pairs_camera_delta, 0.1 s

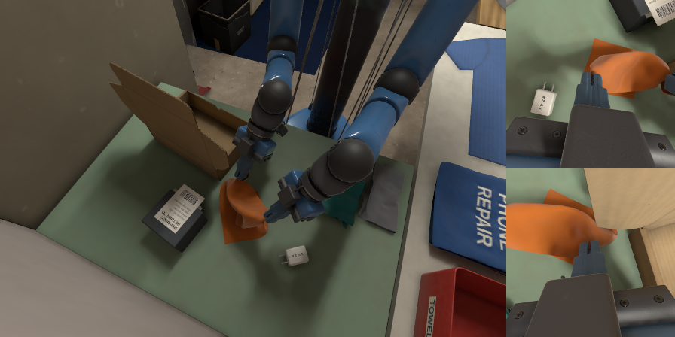R -31 13 674, -36 77 53, -75 -58 33, 2. L 43 108 573, -56 55 62, -31 -83 46, 2. Base. Camera 702, -2 -47 -88

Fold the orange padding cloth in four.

R: position x=+3 y=-21 z=-16 rotation rx=+0.4 ry=-3.0 rz=-5.8 grip=+2 | L: position x=+22 y=-19 z=-5 rotation rx=-0.1 ry=-2.1 rz=-4.0 grip=-2 | base forward=+0 left=+0 turn_left=+0.0
